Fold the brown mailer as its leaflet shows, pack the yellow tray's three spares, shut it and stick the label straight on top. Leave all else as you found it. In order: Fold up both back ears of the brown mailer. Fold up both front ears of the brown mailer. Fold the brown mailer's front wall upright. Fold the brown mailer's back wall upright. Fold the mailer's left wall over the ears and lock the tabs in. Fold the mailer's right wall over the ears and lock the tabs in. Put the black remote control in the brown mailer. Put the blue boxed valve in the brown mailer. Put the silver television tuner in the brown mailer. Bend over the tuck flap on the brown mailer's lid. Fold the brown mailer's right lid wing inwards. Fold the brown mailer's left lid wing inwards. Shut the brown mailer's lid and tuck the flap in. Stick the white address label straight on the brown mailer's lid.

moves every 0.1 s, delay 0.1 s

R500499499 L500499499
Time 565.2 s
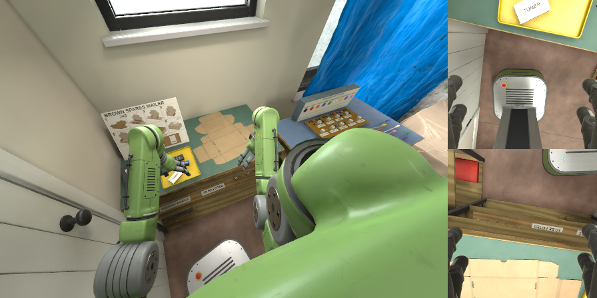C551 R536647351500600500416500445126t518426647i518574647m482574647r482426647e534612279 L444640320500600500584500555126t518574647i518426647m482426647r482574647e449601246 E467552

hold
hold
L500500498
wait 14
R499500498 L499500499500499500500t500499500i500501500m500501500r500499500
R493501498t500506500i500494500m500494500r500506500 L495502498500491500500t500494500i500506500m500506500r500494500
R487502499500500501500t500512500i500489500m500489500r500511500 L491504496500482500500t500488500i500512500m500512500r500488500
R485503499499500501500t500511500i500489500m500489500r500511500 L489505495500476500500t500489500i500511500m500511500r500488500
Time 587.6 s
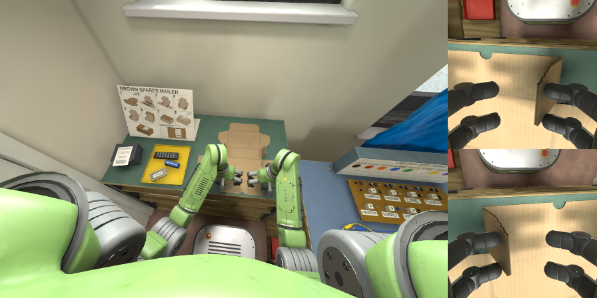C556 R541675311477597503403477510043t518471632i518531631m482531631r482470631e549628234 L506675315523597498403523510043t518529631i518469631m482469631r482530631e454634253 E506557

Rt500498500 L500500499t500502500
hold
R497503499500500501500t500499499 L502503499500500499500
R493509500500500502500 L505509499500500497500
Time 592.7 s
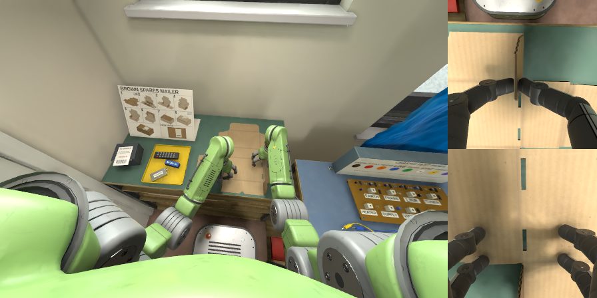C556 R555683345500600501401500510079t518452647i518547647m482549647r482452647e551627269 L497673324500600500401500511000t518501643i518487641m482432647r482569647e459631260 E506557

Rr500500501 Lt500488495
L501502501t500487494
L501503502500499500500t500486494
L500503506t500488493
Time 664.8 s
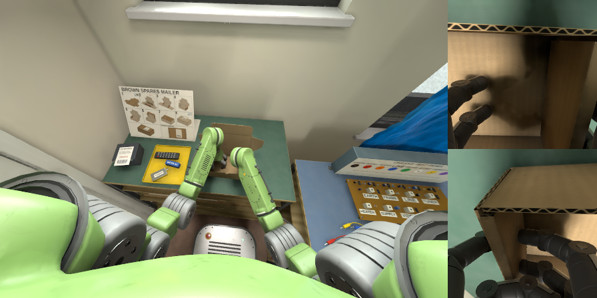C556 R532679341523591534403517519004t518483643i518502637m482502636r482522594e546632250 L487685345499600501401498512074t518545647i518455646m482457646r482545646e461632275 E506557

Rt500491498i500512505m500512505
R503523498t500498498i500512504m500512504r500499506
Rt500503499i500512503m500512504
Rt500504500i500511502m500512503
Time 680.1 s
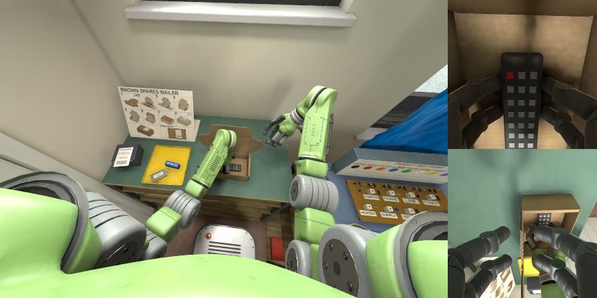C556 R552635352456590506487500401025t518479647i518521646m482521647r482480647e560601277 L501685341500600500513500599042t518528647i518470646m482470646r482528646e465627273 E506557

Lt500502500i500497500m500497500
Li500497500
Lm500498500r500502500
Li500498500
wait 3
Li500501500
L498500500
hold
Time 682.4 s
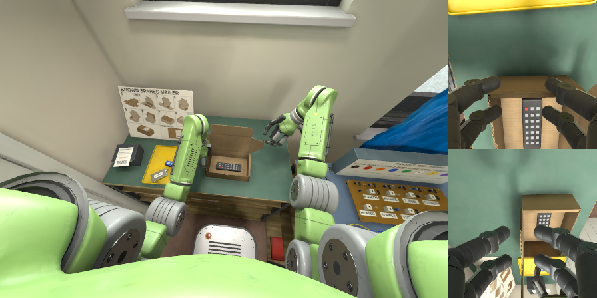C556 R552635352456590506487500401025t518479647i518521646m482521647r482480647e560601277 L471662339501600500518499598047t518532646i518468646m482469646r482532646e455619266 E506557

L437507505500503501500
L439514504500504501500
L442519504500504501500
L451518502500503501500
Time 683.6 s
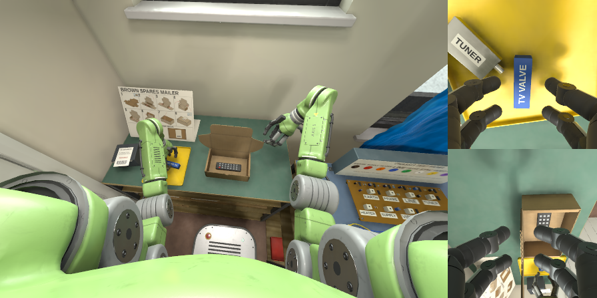C556 R552635352456590506487500401025t518479647i518521646m482521647r482480647e560601277 L428672343500600500527500596047t518532646i518469646m482469646r482531646e446620269 E506557

L508517499501500500500t500497499i500504499m500504499r500495499
L504517499t500500501i500500501m500500501r500501500
L501517499t500501500
L501515499m500498501
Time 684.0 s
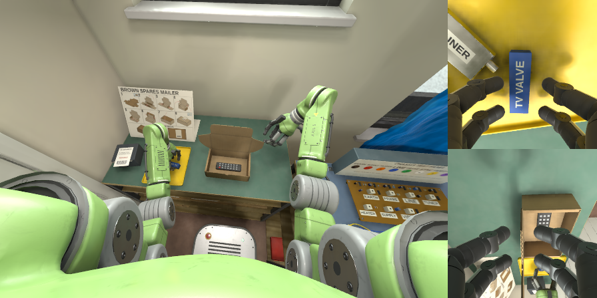C556 R552635352456590506487500401025t518479647i518521646m482521647r482480647e560601277 L431678343500600500527500596041t518529646i518472646m482472646r482527646e447624268 E506557

L500509499
hold
hold
hold
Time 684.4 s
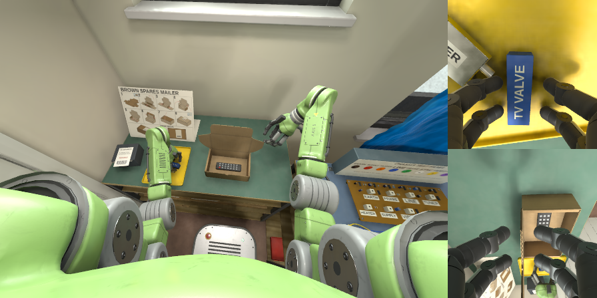C556 R552635352456590506487500401025t518479647i518521646m482521647r482480647e560601277 L431683343500600500527500596043t518530646i518471647m482470647r482529646e447625267 E506557

hold
hold
L501499499
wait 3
Lt500496500i500506499m500506499r500495500
hold
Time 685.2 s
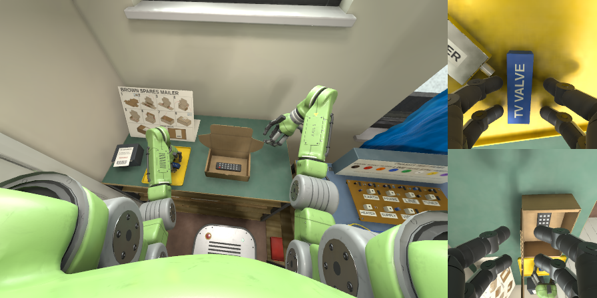C556 R552635352456590506487500401025t518479647i518521646m482521647r482480647e560601277 L431683343500600500527500596043t518530646i518471647m482470647r482529646e447625267 E506557

Lt500496500i500506500m500505500
Lt500496500i500505500m500504500r500495500
Lt500496500i500505500m500504500
Lt500496500i500505500m500505500r500495500
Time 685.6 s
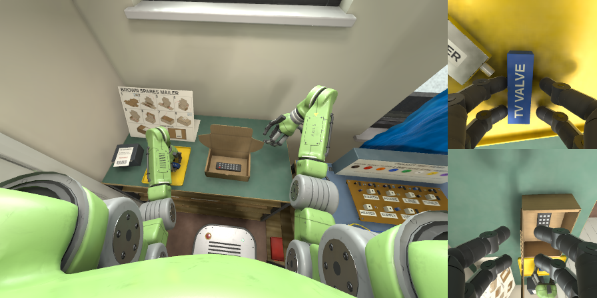C556 R552635352456590506487500401025t518479647i518521646m482521647r482480647e560601277 L431683343500600500527500596032t518525646i518477647m482476646r482524646e447625267 E506557

Lt500496500i500505500m500504500r500495500
Lt500496500i500505500m500504500r500495500
Lt500496500i500505500m500505500r500499500
Lt500498500i500504499m500504499r500496499
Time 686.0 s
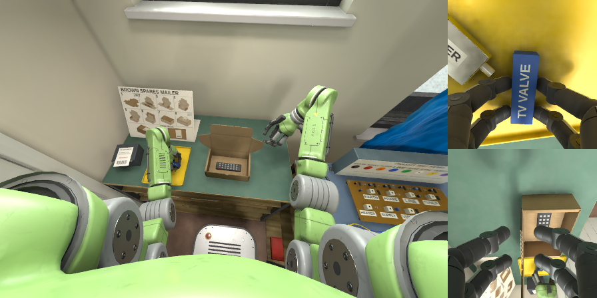C556 R552635352456590506487500401025t518479647i518521646m482521647r482480647e560601277 L431683343500600500527500596023t518521647i518482647m482480647r482519647e447625267 E506557

Lt500494497i500511495m500510496r500490496
Lt500489496i500516493m500515494r500483494
Lt500489495i500516493m500515494r500483493
Lt500489496i500515494
hold
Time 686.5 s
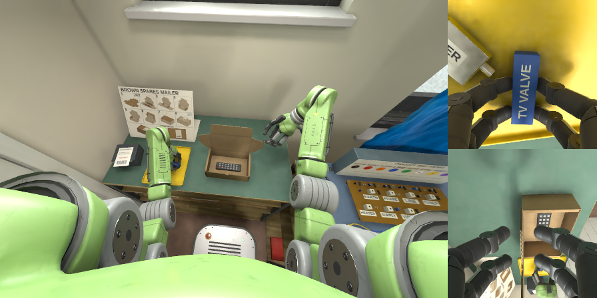C556 R552635352456590506487500401025t518479647i518521646m482521647r482480647e560601277 L431683343500600500527500596020t518520646i518484646m482482646r482518646e447625267 E506557

Lr500484494
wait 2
L500486500
L501473499500499500500
L505469499500493500500
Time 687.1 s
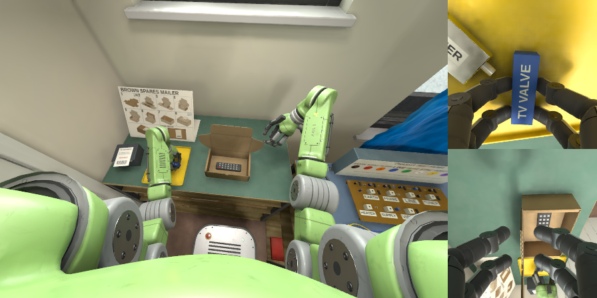C556 R552635352456590506487500401025t518479647i518521646m482521647r482480647e560601277 L431681343500600500527500596019t518519646i518484646m482482646r482518646e447624267 E506557

L509471498500487500500
L513477498500480500500
L516485498499475500500
L518489499499474499500
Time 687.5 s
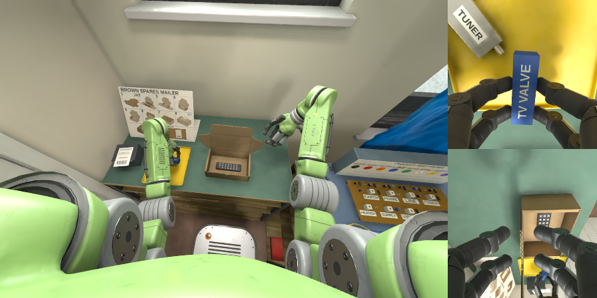C556 R552635352456590506487500401025t518479647i518521646m482521647r482480647e560601277 L435669343499600501508499600019t518519646i518484646m482482646r482518646e448621267 E506557

L518491499500474499500
L518491498500473500500
L520491497500473500500
L523491498500474499500
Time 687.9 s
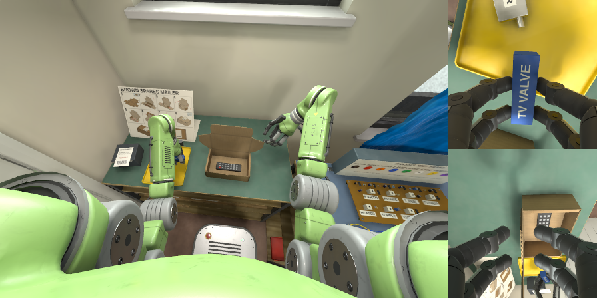C556 R552635352456590506487500401025t518479647i518521646m482521647r482480647e560601277 L443665342499600500468499595019t518519646i518484646m482482646r482518646e450621267 E506557

L527492498500474499500
L535492498500474500500e508497503
L543494498500474500500e510495503
L551497498500477499500
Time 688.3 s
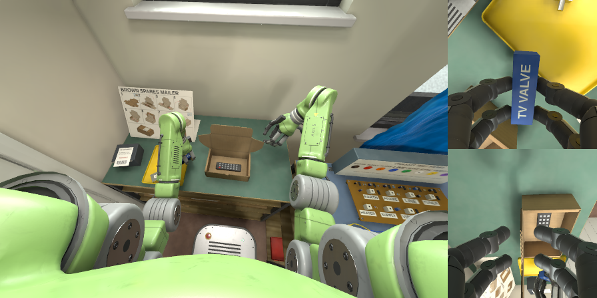C556 R552635352456590506487500401025t518479647i518521646m482521647r482480647e560601277 L455662342499600501433499575019t518519646i518484646m482482646r482518646e452622268 E506557

L556499498500480499500
L558499499500481499500
L559499499500482499500
L559499499500482499500
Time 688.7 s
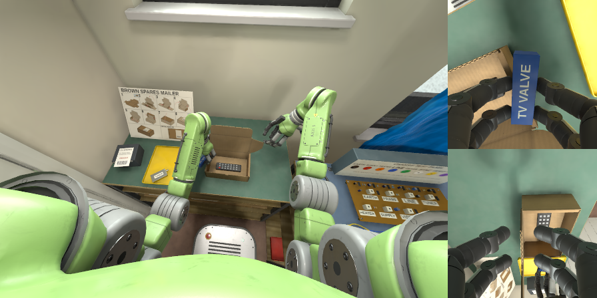C556 R552636352456590506487500401025t518479647i518521646m482521647r482480647e560601277 L476662341499600500415499553019t518519646i518484646m482482646r482518646e458623271 E506557

L559499499500482499500
L557500499500483499500
L553503499500484499500
L536515500500489499500
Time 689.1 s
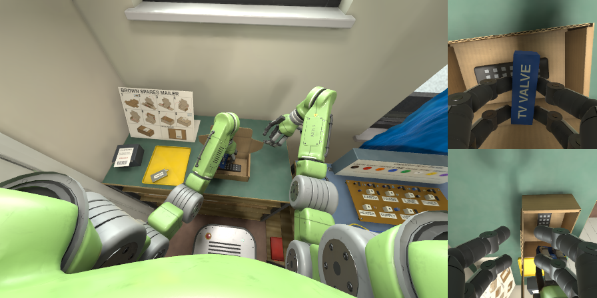C556 R552636352456590506487500401025t518479647i518521646m482521647r482480647e560601276 L501662341499600500404499528019t518519646i518484646m482482646r482518646e469624277 E506557

L517528502501495499500
L505533503501498498500
L500531503
L498525502
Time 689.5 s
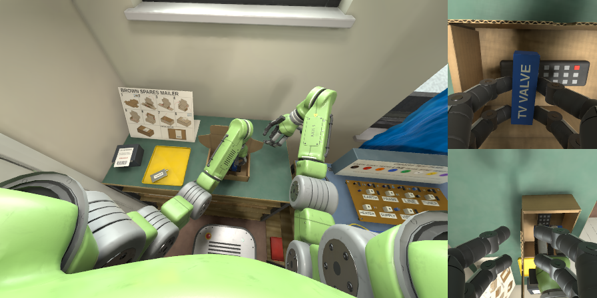C556 R552636352456590506487500401025t518479647i518521646m482521647r482480647e560601276 L515672341499600500401499514019t518519646i518484646m482482646r482518646e473628280 E506557

L498517501
L498508500
L499502499
hold
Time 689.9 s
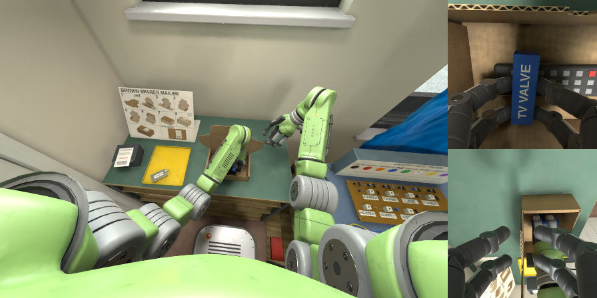C556 R552636352456590506487500401025t518479647i518521646m482521647r482480647e560601276 L515680342500600500401500514019t518519646i518484646m482482646r482518646e473630279 E506557

hold
hold
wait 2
L498499499
hold
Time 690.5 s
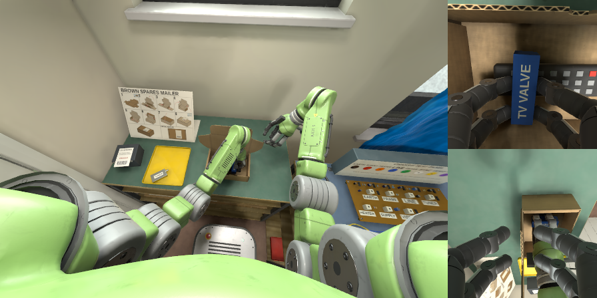C556 R552636352456590506487500401025t518479647i518521646m482521647r482480647e560601276 L515681342500600500401500514019t518519646i518484646m482482646r482518646e472631279 E506557

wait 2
Lt500495498i500508497m500508497r500492497
Lt500501500i500501500m500501500r500499500
Li500499500m500499500r500501500
Lt500501500i500499500m500498500r500501500
Lt500502500i500498500m500498500r500502500
Li500498500m500498500
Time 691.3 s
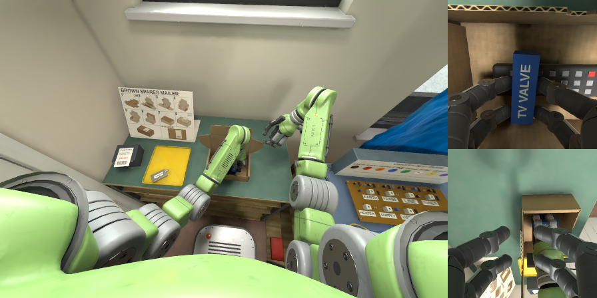C556 R552636352456590506487500401025t518479647i518521646m482521647r482480647e560601276 L515680342500600500401500514023t518521646i518482647m482480646r482520646e472631279 E506557

Lr500502500
Li500496500m500498500r500502500
Li500496500m500498500r500502500
Lm500498500
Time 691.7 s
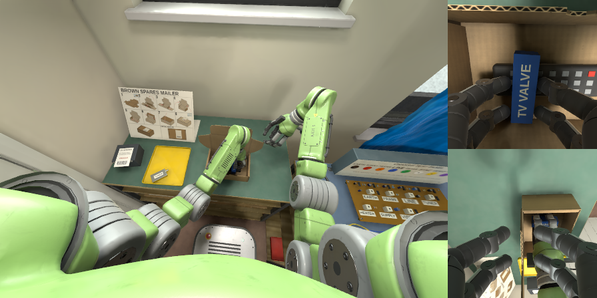C556 R552636352456590506487500401025t518479647i518521646m482521647r482480647e560601276 L515680342500600500401500514028t518523646i518479647m482478646r482522647e472631279 E506557

Lt500501500r500501500
hold
hold
L499486493t500506500i500494500m500494500r500506500
L497472486t500511500i500489500m500488500r500512500
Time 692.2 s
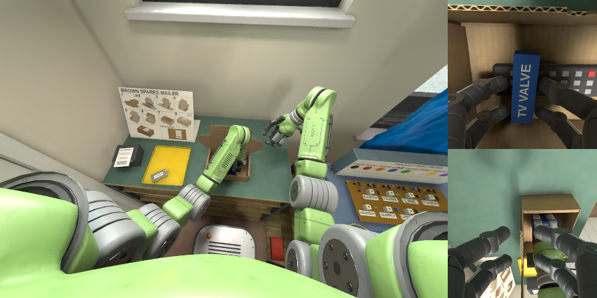C556 R552636352456590506487500401025t518479647i518521646m482521647r482480647e560601276 L515680342500600500401500514031t518524646i518476647m482477646r482523647e472631279 E506557

L492464483500501500500t500513500i500486500m500486500r500514500
L483464484500503500500i500490500
L465474492500508501500m500495500
L447487500499512501500
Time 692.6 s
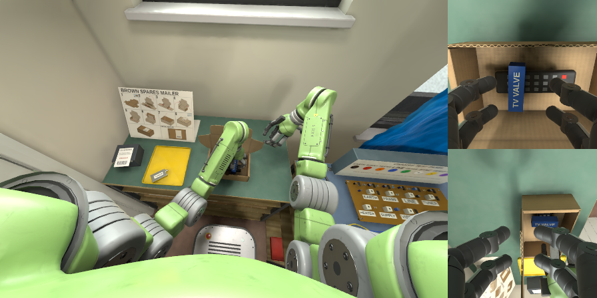C556 R552636352456590506487500401025t518479647i518521646m482521647r482480647e560601277 L509665336501600501402500517058t518537646i518463647m482463647r482537647e470629275 E506557

L438495505499514500500
L437497506499515500500
L437497506500515501500
L438497505500514502500
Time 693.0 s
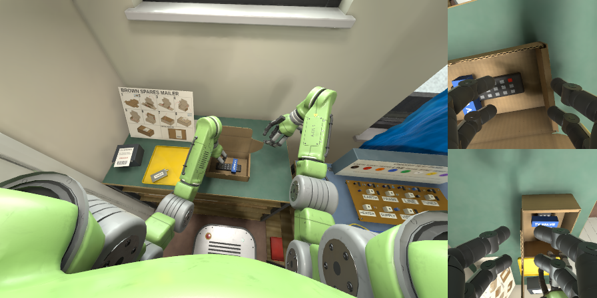C556 R552636352456590506487500401025t518479647i518521646m482521647r482480647e560601277 L487663338501600500406501535060t518538646i518462647m482462647r482538647e460627270 E506557

L438498504500514502500
L437500502500515501500
L437503498500516501500
L438506493500516501500
